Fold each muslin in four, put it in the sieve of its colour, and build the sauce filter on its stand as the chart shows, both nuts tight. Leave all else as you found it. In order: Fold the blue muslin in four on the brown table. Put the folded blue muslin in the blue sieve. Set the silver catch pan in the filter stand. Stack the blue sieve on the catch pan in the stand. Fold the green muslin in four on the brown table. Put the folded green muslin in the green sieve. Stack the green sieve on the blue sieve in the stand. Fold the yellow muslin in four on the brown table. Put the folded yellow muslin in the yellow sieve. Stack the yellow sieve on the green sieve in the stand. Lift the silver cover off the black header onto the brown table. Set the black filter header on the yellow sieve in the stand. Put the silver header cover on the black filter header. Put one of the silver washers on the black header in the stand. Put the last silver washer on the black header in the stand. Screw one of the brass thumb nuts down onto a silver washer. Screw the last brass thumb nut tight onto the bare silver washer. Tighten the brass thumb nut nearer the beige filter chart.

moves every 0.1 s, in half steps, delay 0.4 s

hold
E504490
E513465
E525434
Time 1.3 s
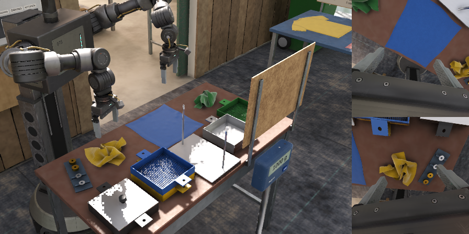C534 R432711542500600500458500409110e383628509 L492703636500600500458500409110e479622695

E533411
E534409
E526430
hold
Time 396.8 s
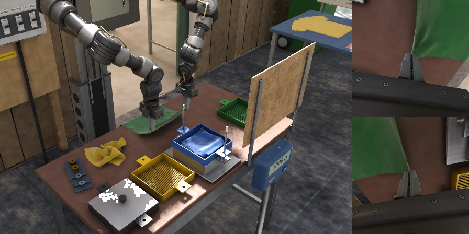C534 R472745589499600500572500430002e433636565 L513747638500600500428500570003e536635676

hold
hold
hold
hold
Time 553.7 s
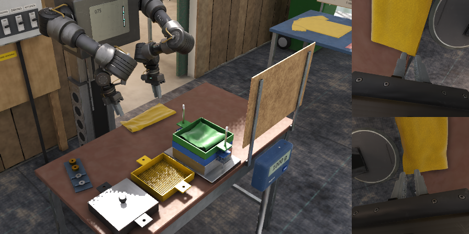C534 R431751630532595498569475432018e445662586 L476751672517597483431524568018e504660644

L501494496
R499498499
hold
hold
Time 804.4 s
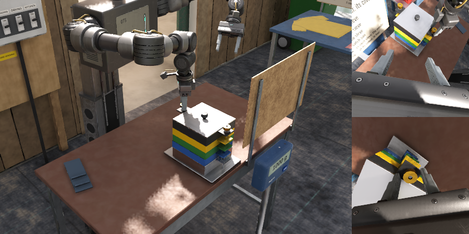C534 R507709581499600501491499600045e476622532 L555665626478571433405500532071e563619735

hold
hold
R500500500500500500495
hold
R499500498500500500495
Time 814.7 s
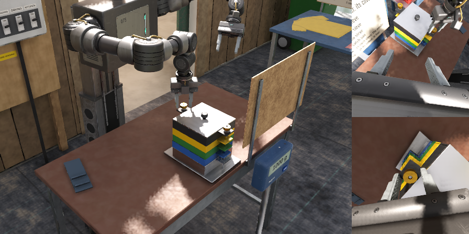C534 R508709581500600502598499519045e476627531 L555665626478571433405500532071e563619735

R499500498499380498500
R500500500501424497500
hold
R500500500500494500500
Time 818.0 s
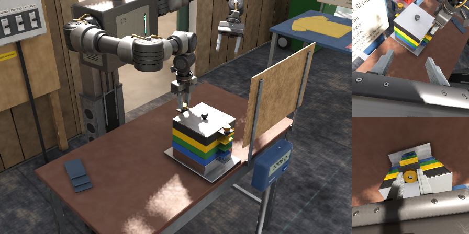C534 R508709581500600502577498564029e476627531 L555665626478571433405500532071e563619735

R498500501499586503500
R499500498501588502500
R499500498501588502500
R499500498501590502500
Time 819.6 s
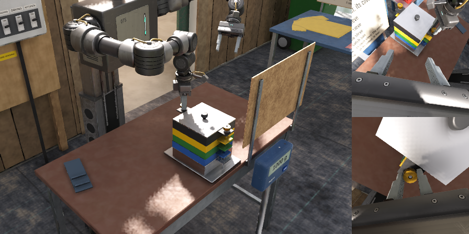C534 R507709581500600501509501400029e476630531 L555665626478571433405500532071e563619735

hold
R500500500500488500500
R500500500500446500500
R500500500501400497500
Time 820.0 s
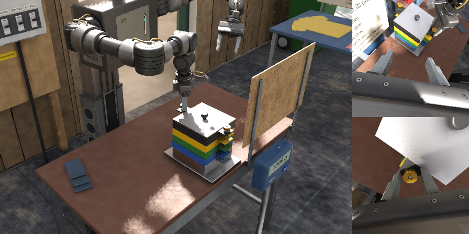C534 R508709581500600500509500400045e477630531 L555665626478571433405500532071e563619735

R498500501501374497500
R497500499501368497500
R499500498499368498500
R502500499499370498500
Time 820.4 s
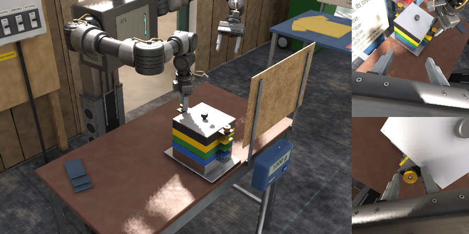C534 R508709581500600501531500405045e477630531 L555665626478571433405500532071e563619735

R501498502499368498500
R501498502501368497500
R498500501501368497500
R499500498501368497500
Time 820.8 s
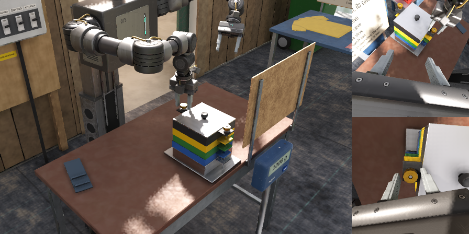C534 R507709581501600501593500464045e476628531 L555665626478571433405500532071e563619735

R499500498501368497500
R500500500501368497500
R500500500499368498500
R500498500499378498500
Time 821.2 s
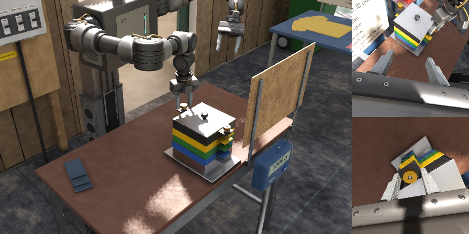C534 R507709581501600502586498550045e476626531 L555665626478571433405500532071e563619735

R500498500499422498500
R498500501
hold
hold
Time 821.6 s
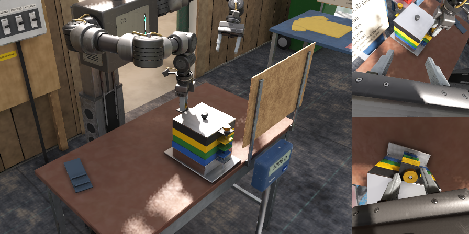C534 R508709581500600502515498599045e476624531 L555665626478571433405500532071e563619735

hold
R499500498500500500495
hold
hold
R500500500500500500495
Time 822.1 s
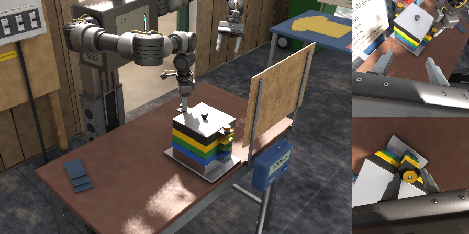C534 R507709581500600502491498600045e476623532 L555665626478571433405500532071e563619735

hold
R500500500500500500495
hold
R500500500500500500495
hold
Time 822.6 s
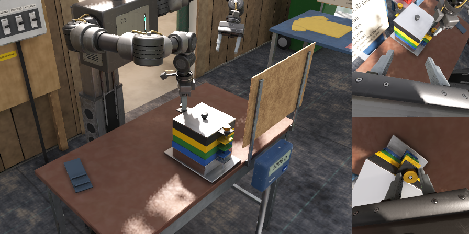C534 R507709581500600502491498600035e476623531 L555665626478571433405500532071e563619735

hold
hold
R498500501500500500495
hold
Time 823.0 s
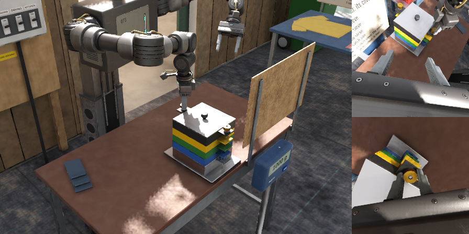C534 R507709581500600502491498600029e476623531 L555665626478571433405500532071e563619735

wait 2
R500500500501508502500
R500500500501536502500
R500500500501568502500
R500500500500584500500
R500500500501588502500
R500500500501588502500
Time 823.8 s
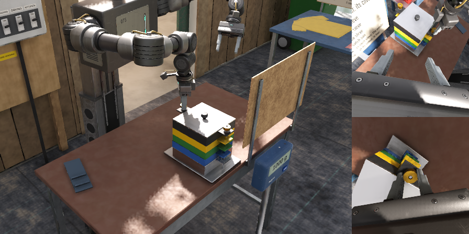C534 R507709581499600502495498600029e476623531 L555665626478571433405500532071e563619735

R500500500501588502500
R500500500500588500500
R500500500500586500500
R500500500501586502500
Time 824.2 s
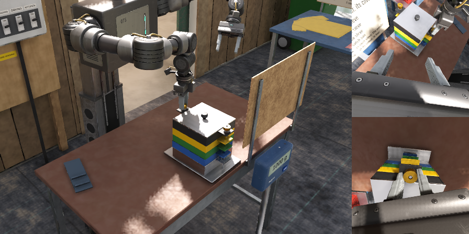C534 R507709581500600502549498587029e476625531 L555665626478571433405500532071e563619735

R500500500501588502500
R500500500499588503500
R500500500499588503500
R500500500499588503500
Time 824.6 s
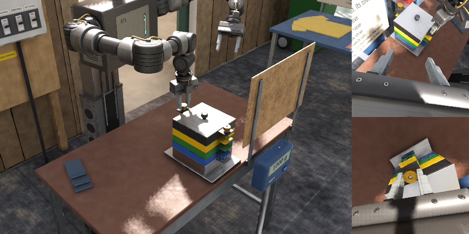C534 R507709581501600502589498545029e476628530 L555665626478571433405500532071e563619735

R498500501501588502500
R498500501501588502500
R498500501501588502500
R498500501501590502500
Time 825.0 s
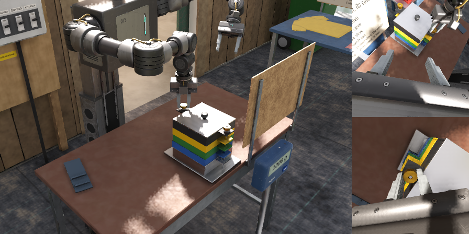C534 R508709581501600501599499487029e476630530 L555665626478571433405500532071e563619735

R498500501499588503500
R498500501501586504500
R498500501502586503500
R498500501501580502500
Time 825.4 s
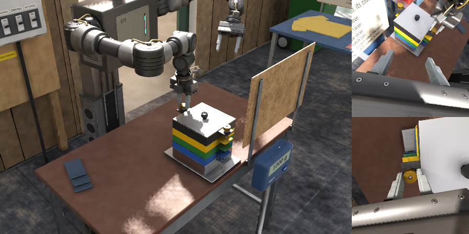C534 R508709581502600501574499433029e476631531 L555665626478571433405500532071e563619735

R498500501500552500500
R498500501500522500500
hold
hold
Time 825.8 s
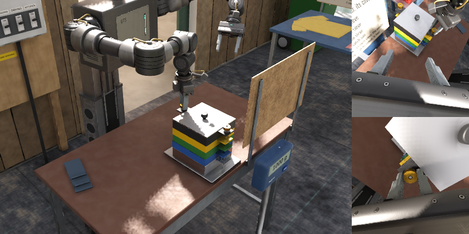C534 R508709581500600500524500403029e477630531 L555665626478571433405500532071e563619735

R498500501500500500516
hold
hold
hold
hold
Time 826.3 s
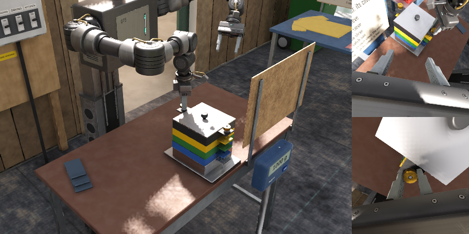C534 R508709581500600500508500400029e477630531 L555665626478571433405500532071e563619735

hold
R502500499500488500500
R502498499500446500500
R500498500501400497500
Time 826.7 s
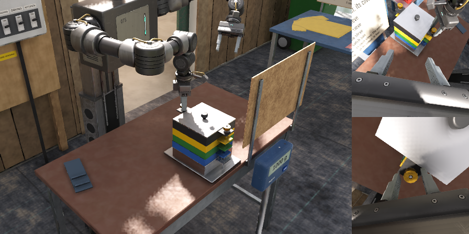C534 R507710581500600500508500400045e477630531 L555665626478571433405500532071e563619735

R500500500501374497500
R499500498501368497500
R501500497499368498500
R500500500499368498500
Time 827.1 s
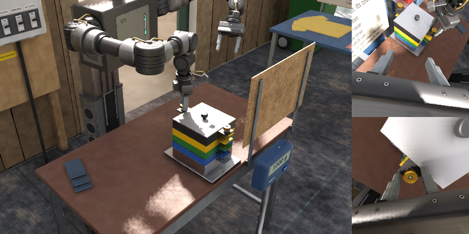C534 R508709581500600500530500405045e477630531 L555665626478571433405500532071e563619735

R500500500501368497500
R498500501501370497500
R498500501501370497500
R498500501499368498500
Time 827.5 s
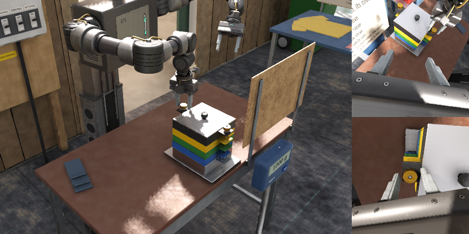C534 R508709581501600501593499464045e476628531 L555665626478571433405500532071e563619735

R500498500501368497500
R499500498501368497500
R499500498501368497500
R500500500501380497500
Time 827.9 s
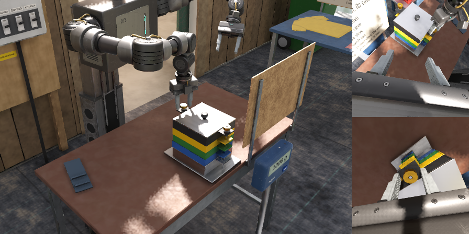C534 R507710581501600503587498550045e476626530 L555665626478571433405500532071e563619735

R500498500499422498500
R500500500500466500500
R498500501500494500500
hold
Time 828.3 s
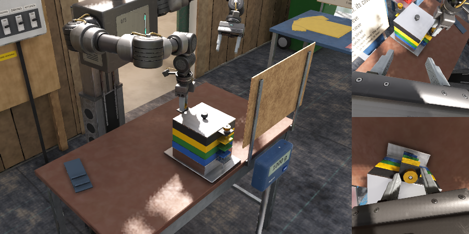C534 R507709581500600503516497599045e475624531 L555665626478571433405500532071e563619735

hold
R500500500500500500495
hold
hold
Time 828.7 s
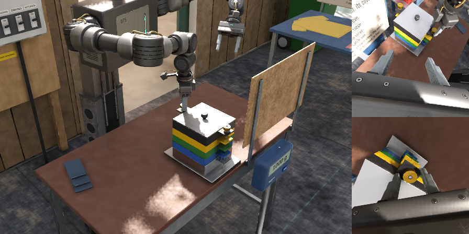C534 R507709581499600503491497600045e476623531 L555665626478571433405500532071e563619735

R500500500500500500495
hold
R500500500500500500495
hold
R498498501500500500495
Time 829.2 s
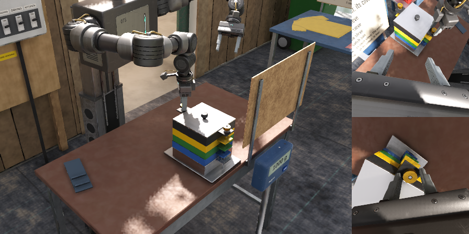C534 R507709581499600503491497600040e476623531 L555665626478571433405500532071e563619735

hold
R498498501500500500495
hold
hold
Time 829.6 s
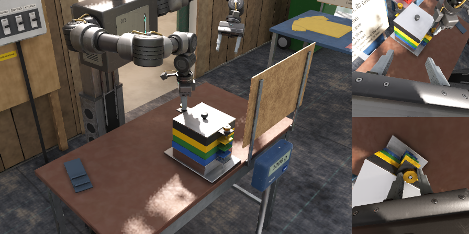C534 R507710581499600503492497600030e476623531 L555665626478571433405500532071e563619735

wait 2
R498498501500508500500
R498498501500536500500
R500500500501566502500
R500500500501584502500
R500500500501588502500
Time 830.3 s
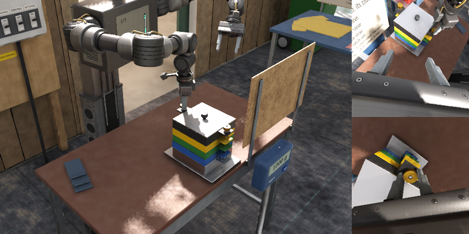C534 R507710581499600503492497600029e476623531 L555665626478571433405500532071e563619735

R500500500501588502500
R500500500501588502500
R500500500501588502500
R500500500500588500500
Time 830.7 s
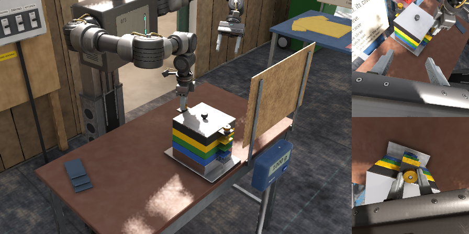C534 R508710581500600503528497596029e476625531 L555665626478571433405500532071e563619735

R500500500500588500500
R500500500501588502500
R500500500501586502500
R500500500499588503500
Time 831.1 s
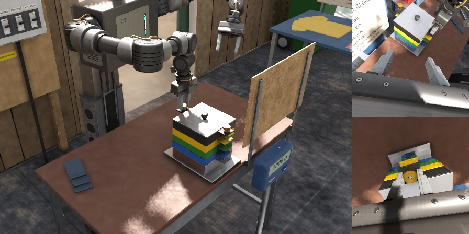C534 R508710581501600503578498563029e475627530 L555665626478571433405500532071e563619735

R500500500499588503500
R500500500499588503500
R500500500501586502500
R500500500501586502500
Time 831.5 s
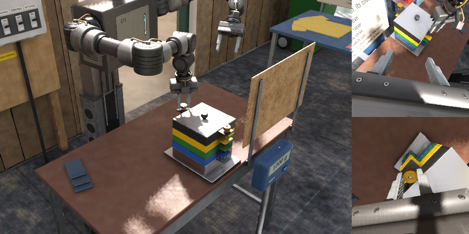C534 R508710581502600502600498508029e475630530 L555665626478571433405500532071e563619735

R500500500501588502500
R500500500501588502500
R500500500501588502500
R500500500499588503500
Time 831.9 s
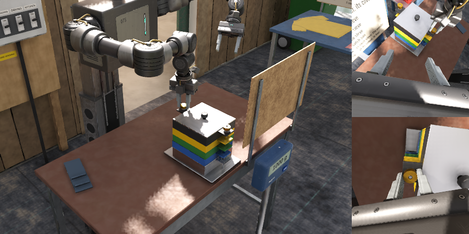C534 R508710581502600501587499451029e476631530 L555665626478571433405500532071e563619735

R498500501499580503500
R500498500501552502500
hold
hold
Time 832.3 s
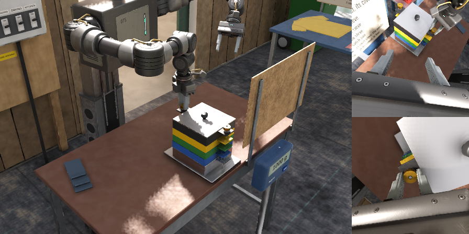C534 R508710581502600500545500411029e476631531 L555665626478571433405500532071e563619735

R500500500500500500516
hold
hold
hold
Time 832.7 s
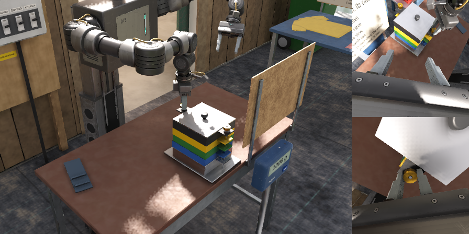C534 R507710581500600500508500400029e477630531 L555665626478571433405500532071e563619735

hold
hold
R497500499500488500500
R500500500500446500500
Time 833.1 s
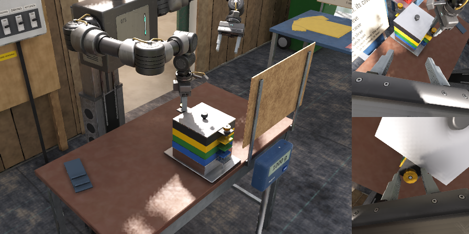C534 R508710581500600500508500400045e477630531 L555665626478571433405500532071e563619735

R500500500501400497500
R500498500501374497500
R499500498501368497500
R500500500499368498500
R500500500499368498500
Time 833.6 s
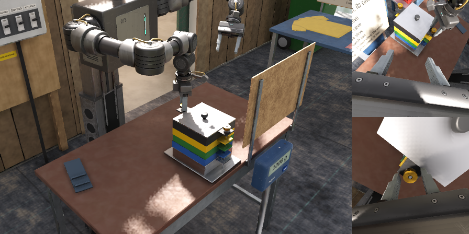C534 R507710581500600500521500402045e477630531 L555665626478571433405500532071e563619735

R501498502499368498500
R500500500501370497500
R498500501501368497500
R497500499501368497500
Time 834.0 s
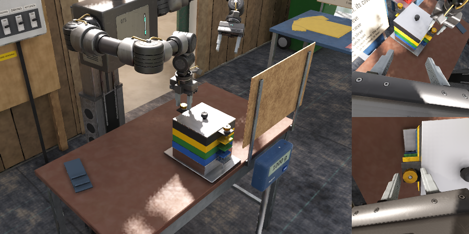C534 R508710581502600501588499453045e476628531 L555665626478571433405500532071e563619735

R500500500501368497500
R500500500501368497500
R500500500499368498500
R500498500499378498500
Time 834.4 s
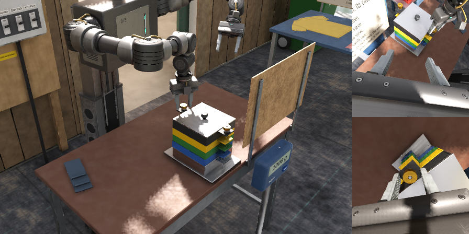C534 R508710581501600502592498539045e476627530 L555665626478571433405500532071e563619735

R500498500500424500500
R500500500500468500500
hold
R497500499
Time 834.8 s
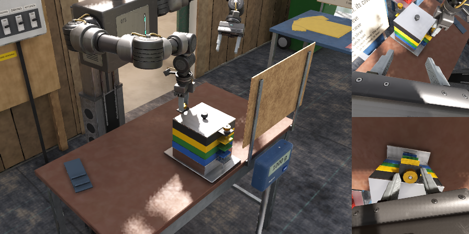C534 R508710581500600503526497597045e476624531 L555665626478571433405500532071e563619735

hold
hold
R500500500
hold
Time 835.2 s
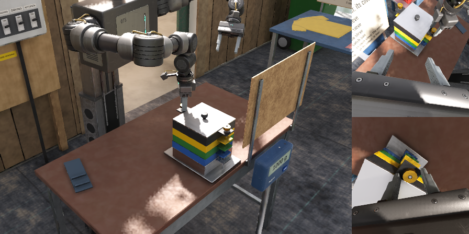C534 R508710581499600503492497600045e476623531 L555665626478571433405500532071e563619735

R500500500500500500495
hold
R500500500500500500495
R500500500502500499495
hold
R500500500500500500495
